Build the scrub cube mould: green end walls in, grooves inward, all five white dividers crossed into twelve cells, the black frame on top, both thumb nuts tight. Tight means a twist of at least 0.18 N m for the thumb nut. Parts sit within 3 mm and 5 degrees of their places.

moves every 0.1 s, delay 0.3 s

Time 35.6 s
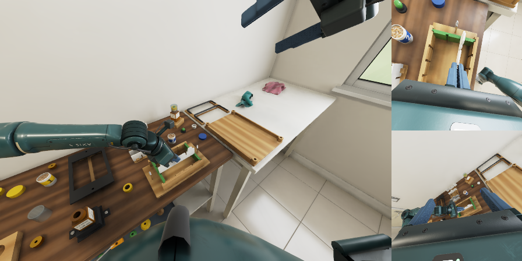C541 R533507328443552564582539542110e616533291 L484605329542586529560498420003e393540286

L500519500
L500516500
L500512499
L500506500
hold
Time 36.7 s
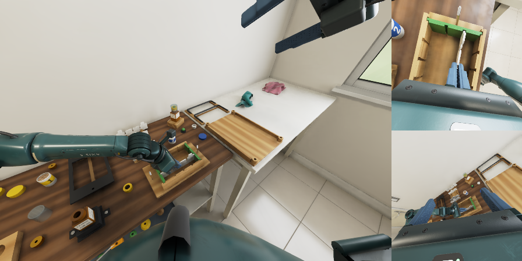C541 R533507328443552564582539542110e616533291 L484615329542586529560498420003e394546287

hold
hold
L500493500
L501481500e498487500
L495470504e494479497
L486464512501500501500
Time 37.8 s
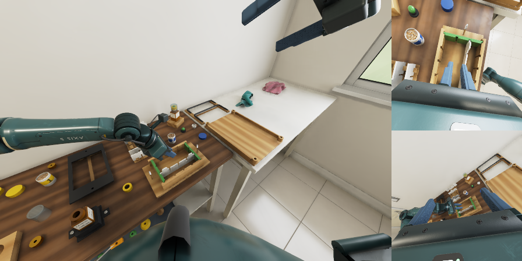C541 R533506328443552564582539542110e615532291 L477600335541586531560500420019e390537284

L455499536503500503500
L456499536503500503500
L456500536503500503500
L456499536504500502500e502503503
L456499536504500502500e504502505
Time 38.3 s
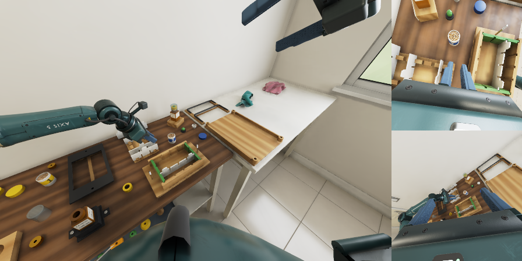C541 R533506328443552564582539542110e615532291 L454599354537586535560507421019e385538279

L456499536504500503500
L456499536503500503500
L458500535503500502500
L461502532503500502500
L471508524
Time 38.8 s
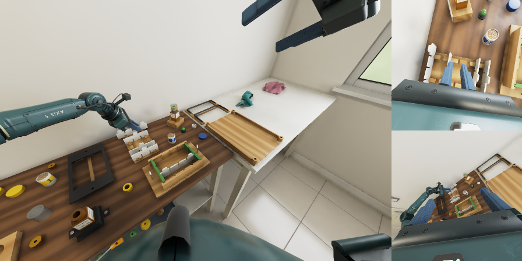C541 R533506328443552564582539542110e615533291 L431599373533585541560514421019e387540280

L484514514
L494515506501499501500
L498510501
L499504500
hold
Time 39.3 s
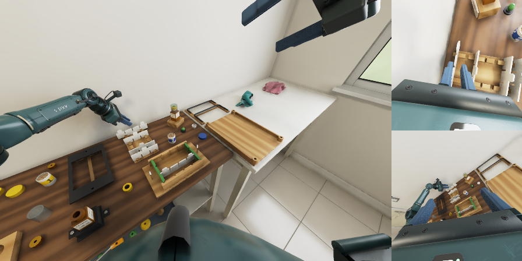C541 R533506328443552564582539542110e615532291 L416603385532585543560517422019e394545287

hold
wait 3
L500507502
L499514503
L500519503500501500500
L499518502
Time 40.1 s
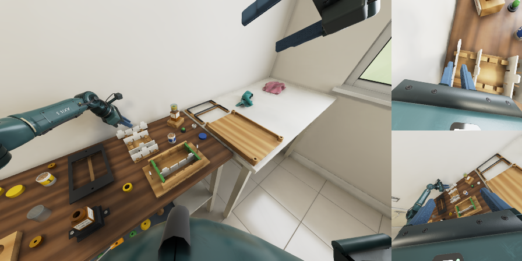C541 R533506328443552564582539542110e615532291 L416605385531584544560519422019e395547287

L500517501
L500515500500500499481
L500510500
hold
hold
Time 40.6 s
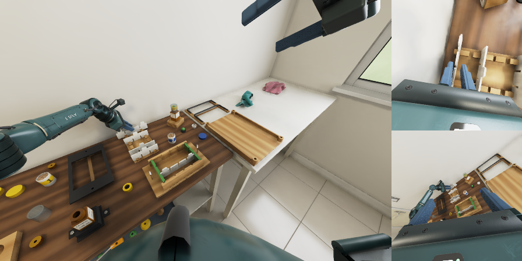C541 R533506328443552564582539542110e615532291 L415613387531584544560519422019e398551289

L501500500
hold
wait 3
L502489498
L503476496
L505461493
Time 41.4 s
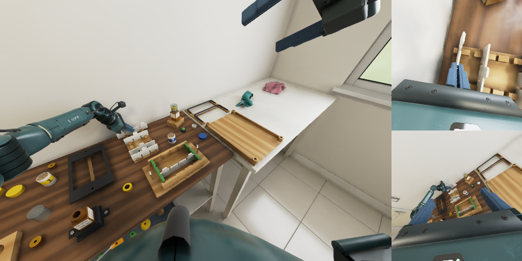C541 R533506328443552564582539542110e615532291 L415616387532584544560518422003e399553289

L508455489
L519462482499500500500
L531476474498500499500
L539489469497500497500
L542497467496500497500e489489490
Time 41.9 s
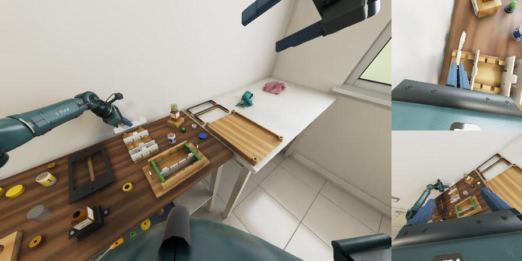C541 R533506328443552564582539542110e615533291 L418602384532584544560518422003e393545286

L544500467496500497500e494489493
L544500467496500497500
L544500467497500497500
L543500467497501497500
L544500467497501498500
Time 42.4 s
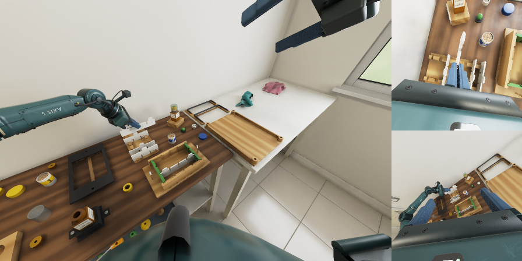C541 R533507328443552564582539542110e616533291 L437596368534585540560512421003e386538279

L544500467496500498500
L544500467496500497500
L543500468496500497500
L539503470497500497500
L533506475498500498500e510499510
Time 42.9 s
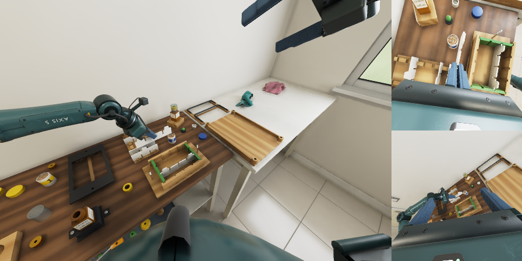C541 R533506328443552564582539542110e616533291 L460596351538586534560505420003e386536280

L521512484e508501508
L510515493
L502513498
L500506500
hold
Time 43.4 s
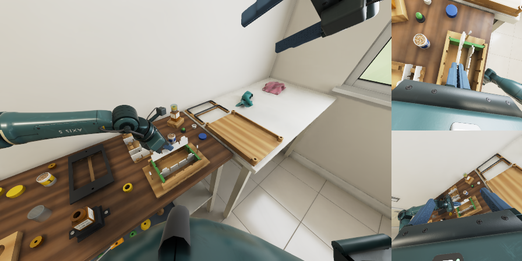C541 R533507328443552564582539542110e616533291 L478598337542586531560499420003e391536284

hold
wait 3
L500504501499500500500
L501507502
L501509501
L500510500
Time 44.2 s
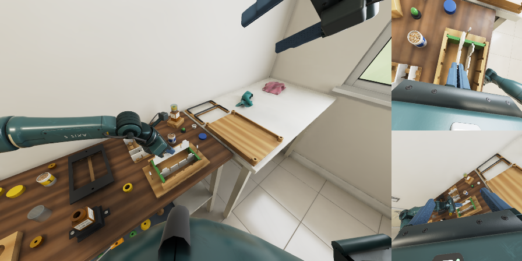C541 R533507328443552564582539542110e616533291 L478602336542586530560499420003e391537285

L500512500500500499500
L500514500
L500517500
L500519500
L500516500
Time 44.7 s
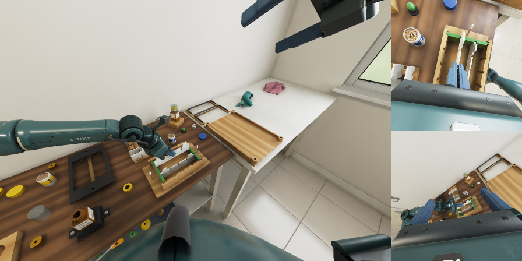C541 R533507328443552564582539542110e616533291 L479606337542586529560498420003e392540285

L500511500
L500506500
L500503499
hold
hold
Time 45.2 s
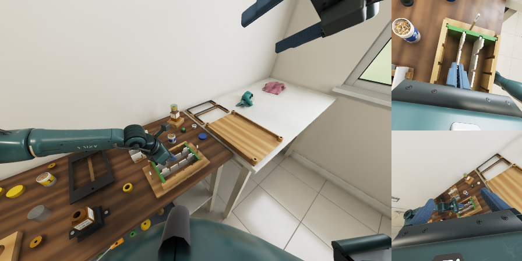C541 R533507328443552564582539542110e616533291 L479614337543586529560498420003e393544286

L500503499500500500516
hold
hold
hold
L500494500
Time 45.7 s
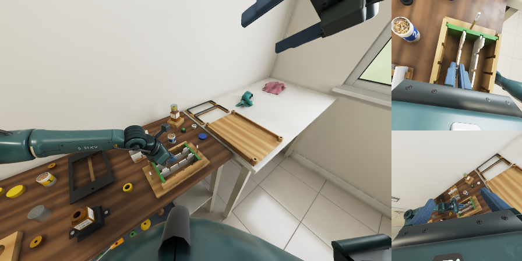C541 R533507328443552564582539542110e616533291 L479615337542586530560498420012e393544286

L500484500e499488500
L495472503
L487464505499500501500
L475467509
L462481514499500502500
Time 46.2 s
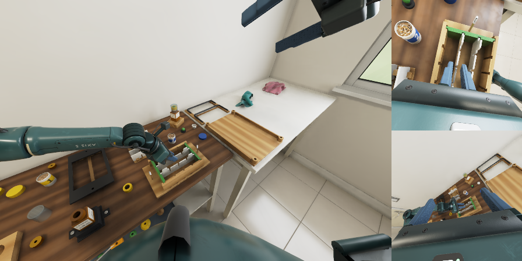C541 R533506328443552564582539542110e616532291 L479611337542586530560498420019e393542286

L453493518498500503500
L451498519498500503500
L453500517499500503500
L457502515499500502500
L468506512499500502500
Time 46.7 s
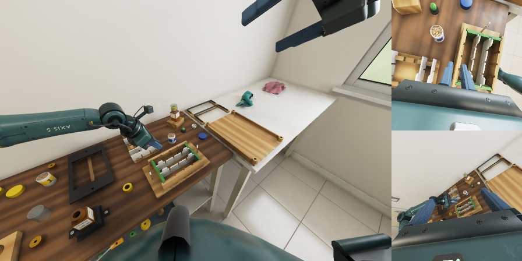C541 R533506328443552564582539542110e616533291 L461599344539587528560499420019e386536279

L483513507
L494514502
L499509500
L499503501
hold
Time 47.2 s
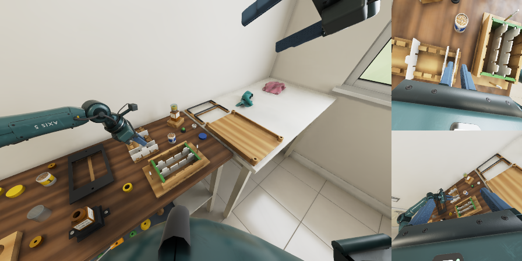C541 R533506328443552564582539542110e615533291 L445603350537589527560499420019e382538275

L500501500
hold
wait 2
L500509499e501499502
L500517497
L500521498
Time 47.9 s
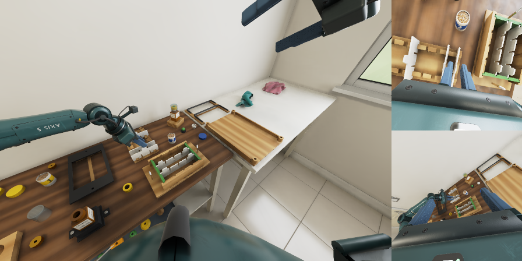C541 R533506328443552564582539542110e615533291 L445604350536589527560500420019e382540275

L500519499500500500481
L500512500
L500505500
hold
hold
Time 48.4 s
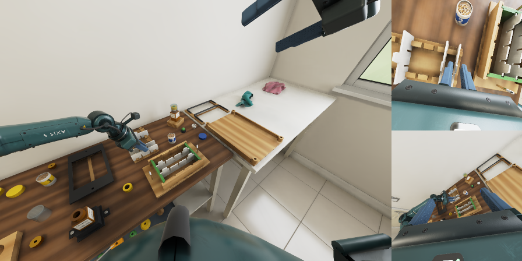C541 R533506328443552564582539542110e616533291 L445612349536589527561499420015e383542276

hold
L500489500
L500476500
L501461500500499500500
L502456499500497500500
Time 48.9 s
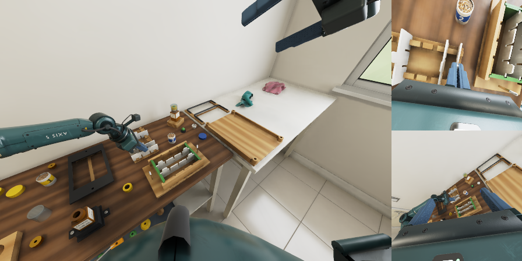C541 R533506328443552564582539542110e615533291 L445613349536589527561500420003e383542276

L506463497500491500500
L510475494500485500500
L512487493500481500500
L512494493500481500500e503487502
L512498493500481500500e505489505
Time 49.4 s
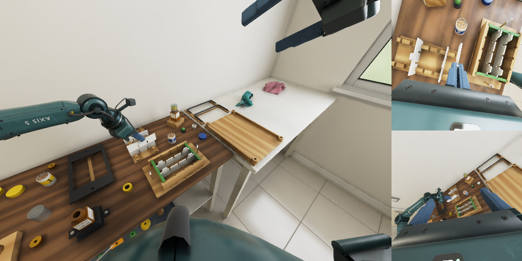C541 R533506328443552564582539542110e616533291 L446595348534589530567500426003e381535274

L512498493500481500500
L512498492499481500500
L512499492499481500500
L512499492500480500500
L512499492500480500500
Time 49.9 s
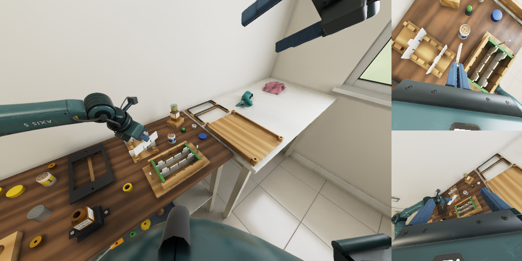C541 R533507328443552564582539542110e615533291 L453592344522589539588499453003e383530275

L511499492500481500500
L511499491500481499500
L512499491500481499500
L512499491500481500500e518494515
L512500491500481500500e521493516
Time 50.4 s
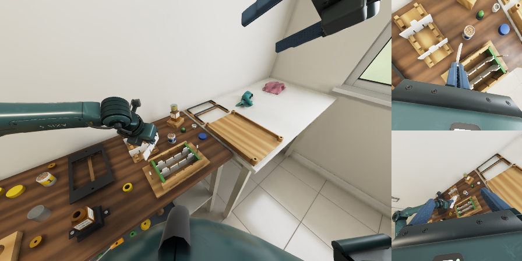C541 R533507328443552564582539542110e616533291 L459592340508590543599499485003e388528281

L511499490500481500500
L512499490499481500500
L512499490499481500500
L512500491500480500500
L512500491500481500500
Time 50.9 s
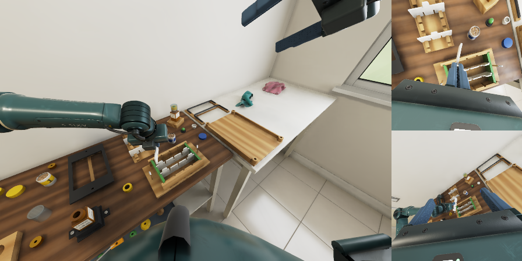C541 R533506328443552564582539542110e615533291 L465591335493590543598498519003e397526288

L512501490500481500500
L511503490500482500500
L508510493500487500500
L505515496500492500500
L502512498
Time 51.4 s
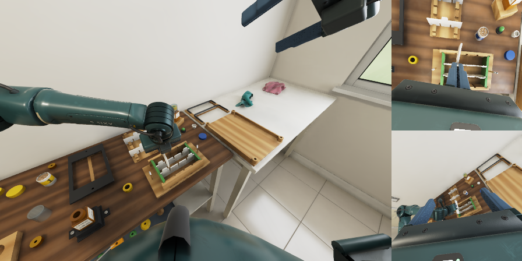C541 R533507328443552564582539542110e616533291 L471592329479590537586499551003e409526296

L501506499
L500502500
hold
hold
hold
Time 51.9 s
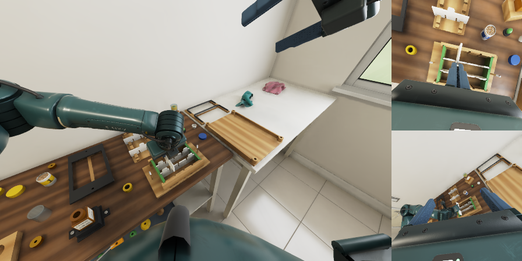C541 R533506328443552564582539542110e616533291 L473597328475590535580499560003e414529299

hold
L500502500
L499506500e500499500
L499511499
L500513500
L500514499
L500512500
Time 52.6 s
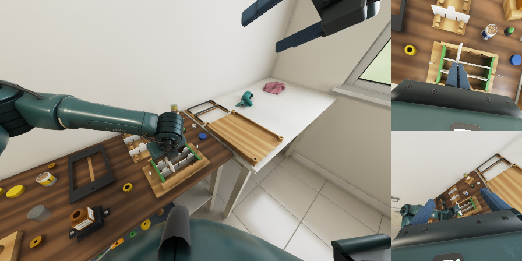C541 R533506328443552564582539542110e616533291 L472598328475590535580499560003e414529299

L500512500
L500513500
L500516500501500500500
L500518500
L500516500
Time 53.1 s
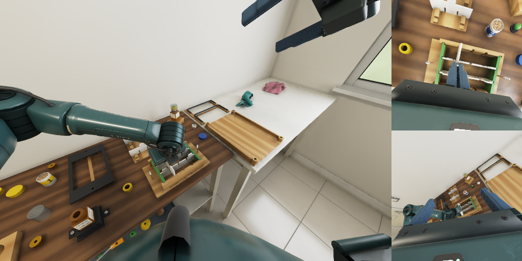C541 R533506328443552564582539542110e615533291 L473605328475590535580499560003e415532299

L500511500
L500506500
hold
hold
L500502500500500500516
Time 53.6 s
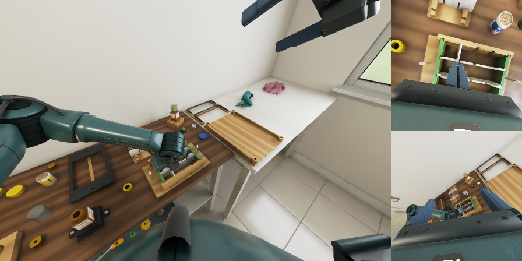C541 R533506328443552564582539542110e615533291 L473612328475590536580498560003e416537300

hold
L500501500
hold
hold
L500491500
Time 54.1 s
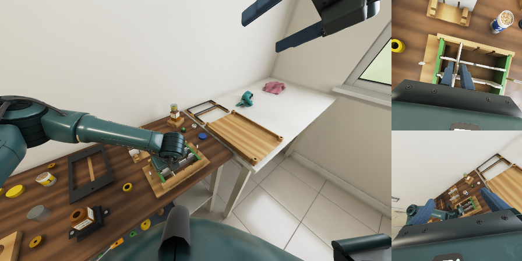C541 R533506328443552564582539542110e616533291 L473613328475590535580498560019e416537300

L500480501
L496473504500505500500
L491474508500512500500
L487481511500516500500
L486489513500518500500e478487487
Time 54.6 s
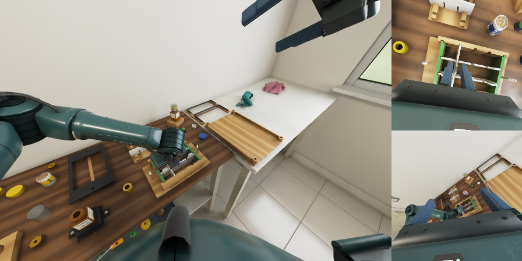C541 R533506328443552564582539542110e615533291 L473607328476590536580498559019e415535300

L486496513500519500500e477492486
L486498513500520500500
L486500512499520500500
L486500513500519500500
L486500513500519500500
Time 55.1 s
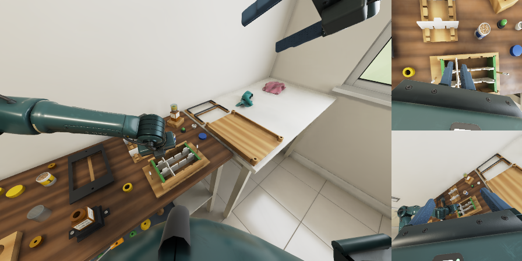C541 R533506328443552564582539542110e615532291 L466600334488590542595498532019e404528294

L486500512500519500500
L486500512500519500500
L486500512500520500500
L486500512500520500500e487499487
L486500511500519500500e487499487
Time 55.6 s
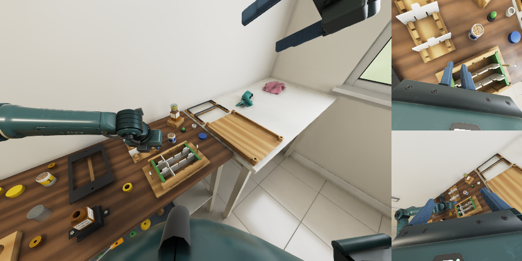C541 R533506328443552564582539542110e615532291 L459600340503590544600498498019e393529286

L486499511500519500500e490499489
L486500511500520500500
L486500511500520500500
L486500510500520500500
L486500510500520500500
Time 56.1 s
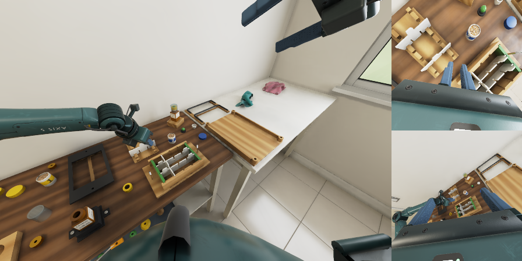C541 R533506328443552564582539542110e616532291 L451600347518590541593498464019e386529279

L487500510501520500500
L486500511501520500500
L486502510500520500500
L489508508500516500500
L494515504500510500500
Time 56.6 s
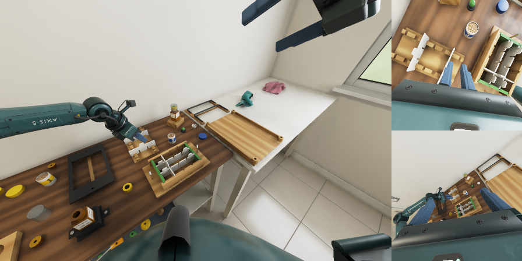C541 R533506328443552564582539542110e615532291 L444600352531589533575498434019e383532276

L497514502
L499508501
hold
hold
hold
